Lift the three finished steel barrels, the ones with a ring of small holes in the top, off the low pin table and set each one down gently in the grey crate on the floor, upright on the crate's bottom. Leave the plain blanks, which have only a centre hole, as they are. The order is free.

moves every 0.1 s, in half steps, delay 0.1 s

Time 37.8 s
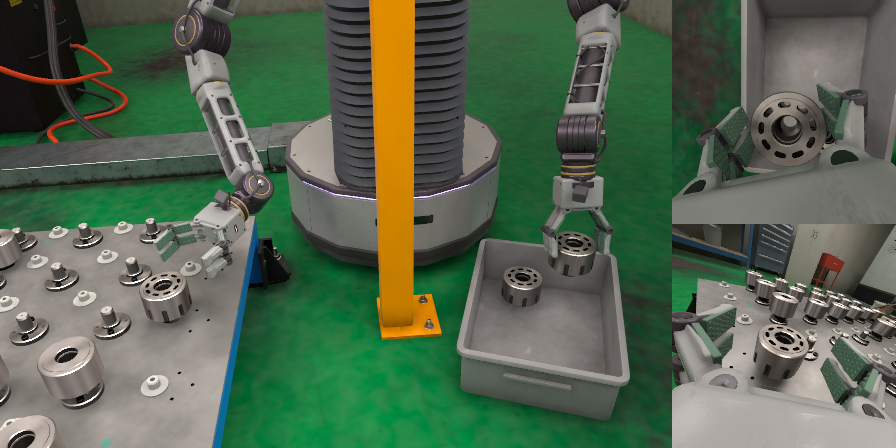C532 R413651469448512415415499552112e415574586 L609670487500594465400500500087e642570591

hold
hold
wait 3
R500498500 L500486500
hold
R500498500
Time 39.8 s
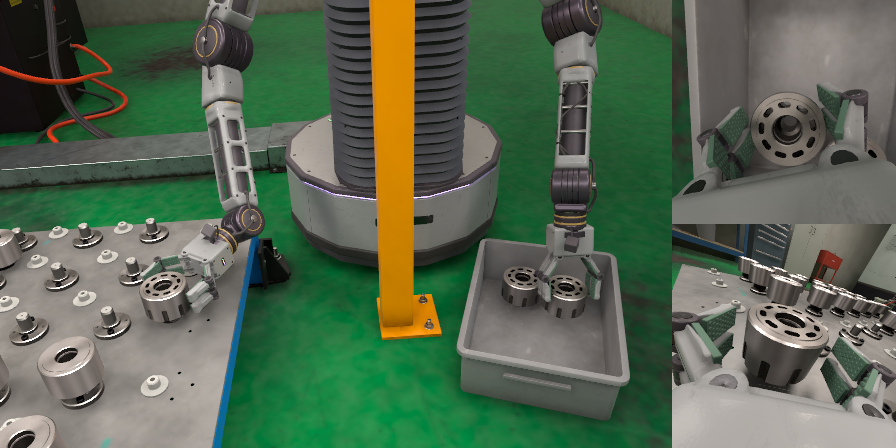C532 R406664460447512416415500553112e429577571 L609700487500594465400500500088e624578581

L501504502
R498496501 L499502503
L501500502
L502498499
L500494500
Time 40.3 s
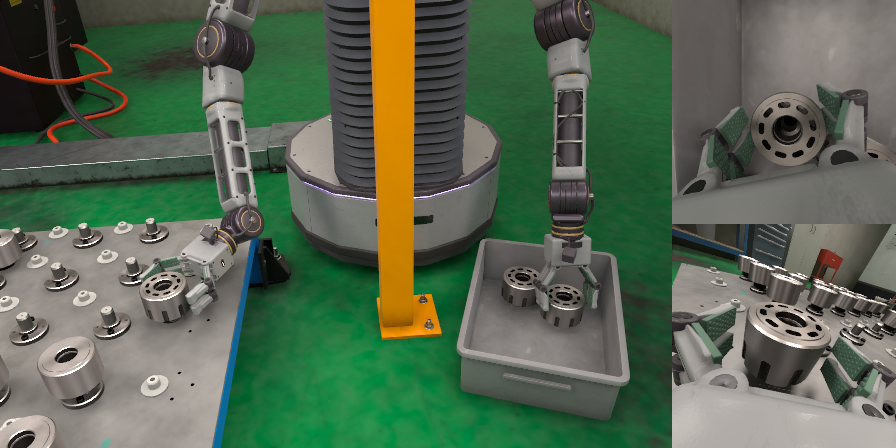C532 R405664460447513416415500553112e430577570 L609705487500594465400500500087e620579578

hold
L500494504
hold
L499486503
hold
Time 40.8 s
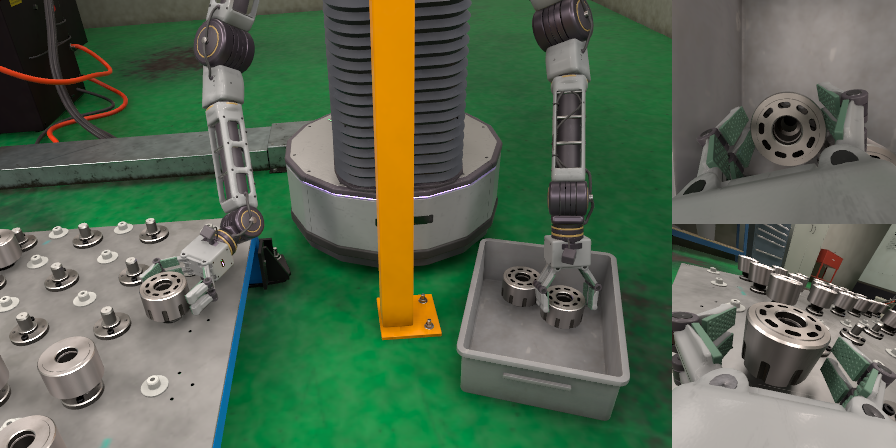C532 R405664460447513416415500553112e430577570 L609705487500594465400500500087e619579577

L501486497500500500500
hold
hold
hold
hold
R500496500500500500460 L500496500500500500514
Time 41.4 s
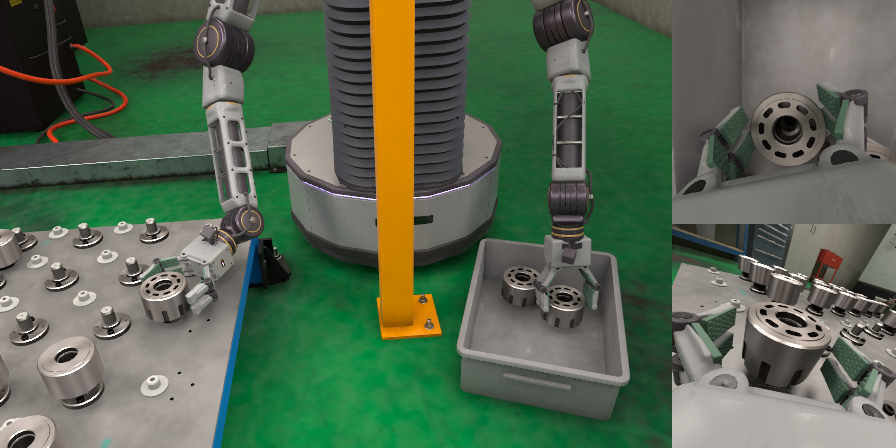C532 R405664460447513416415500553112e430577570 L609705487500594466400500500087e619579577

R500496500500500500460 L500496500500500500511
R500498500500500500460
R501498502500500500460
R499496503500500500490
R499496503500500500490
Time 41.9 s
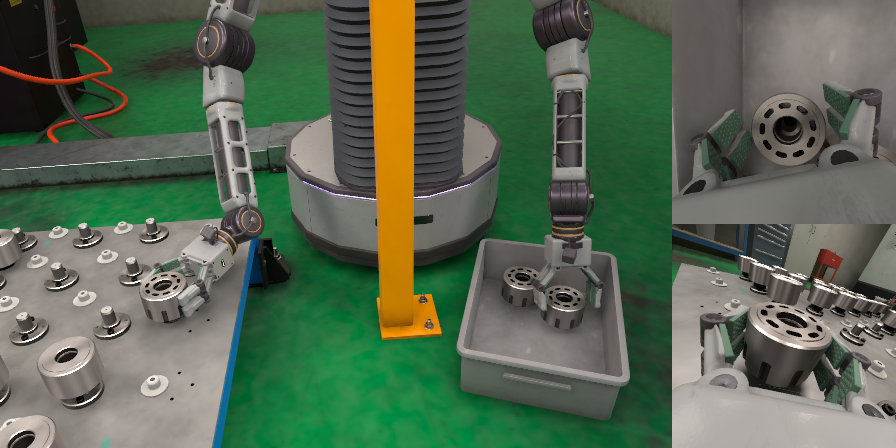C532 R406664459447513416415500553087e430577570 L609705487500594465400500500099e619579577

R499496503500500500490
R499494503 L499500503
R499488503 L499492503
R499478503 L501474502
R500466500 L501452502
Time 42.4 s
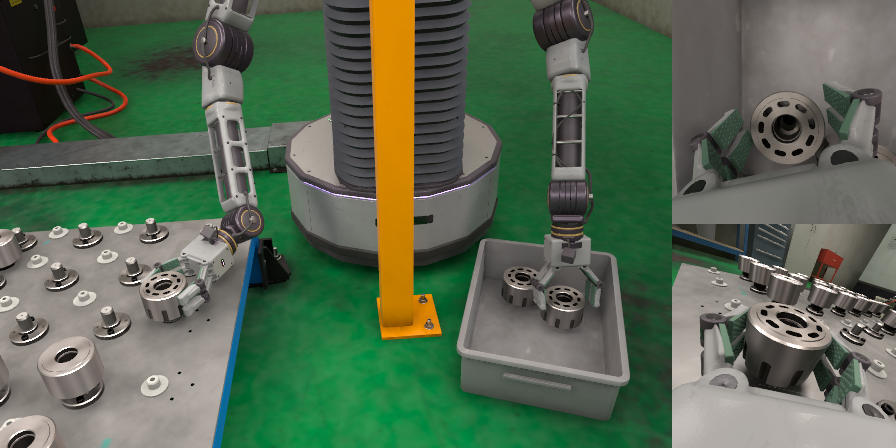C532 R406664460447513416415500553087e429577571 L609704487500594466400500500099e619579578

R499454498 L499430498
R500444496497500502500 L497416495
R504430491497498502500 L492406490501504502500
R515414482497492502500 L489398483501510502500
R535412469497484502500 L482396476501514502500
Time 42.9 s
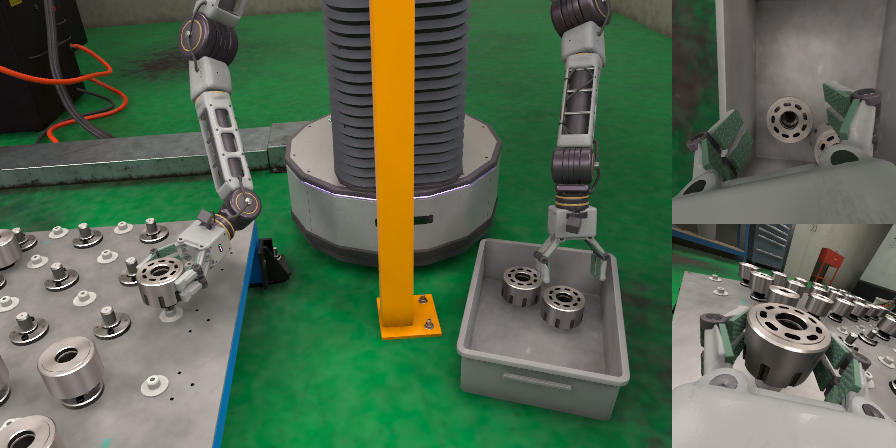C532 R406653459448515416415500552087e420575577 L608683486500594466400500502099e632576587

R559424458497478502500 L476400470500516500500
R584440453496472500500 L471402464500518500500e529474477
R597450460496468500500 L466404459501520502500
R603464471497466502500 L459410459501520502500
R602470478497464502500 L452412458501522502500
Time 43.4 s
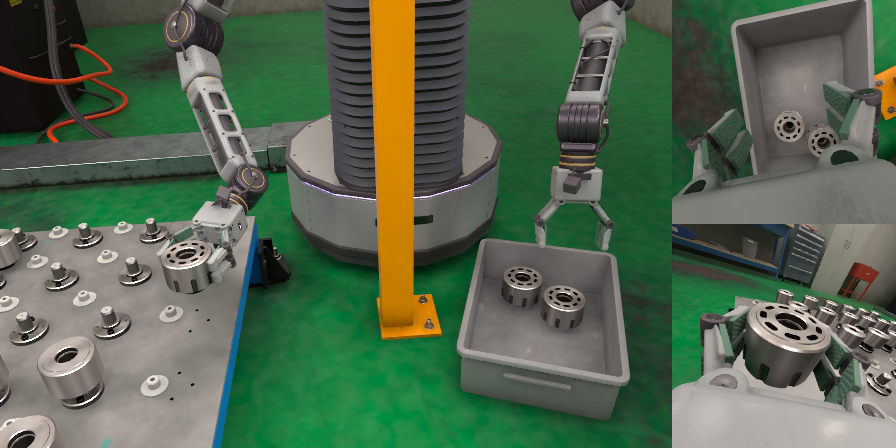C532 R426639449470514405405500530087e412571578 L600657477494594466402500519099e642569584

R602476482497462499500 L445416455500522500500
R596480488497462499500 L440422453500522500500
R594480492497462499500 L432428455501524502500
R593482494498462501500 L427432456501524502500
R591482495498464501500 L422438459500522500500
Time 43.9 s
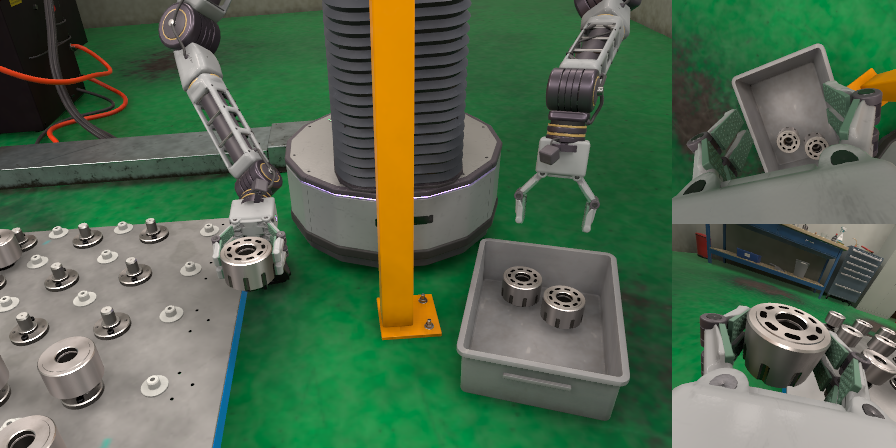C532 R453637445506513401400500494087e411569574 L584636464487594469408500539099e639566572

R589484496497464499500 L419444461498520501500
R590484498499462498500 L412448462498520501500
R590484501499464498500 L410456465500520500500
R591484502497464499500 L406460470500518500500
R592486501497464499500 L405464473500516500500
